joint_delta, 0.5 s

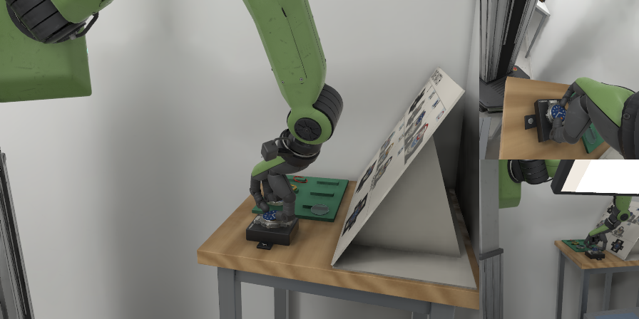R joints -58 125 100 38 38, 381 -329 32, 8 0 -100, -12 99 0, 15, tips 17 26 106, 18 68 108, 6 44 65, -10 42 57. Torso joints 715. Base. Camera 58 -939 331, 38 89 -27, 92 -40 -3

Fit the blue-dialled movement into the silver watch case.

R501500501499500505t500497500i500503500m500500500r500500500 B500500500
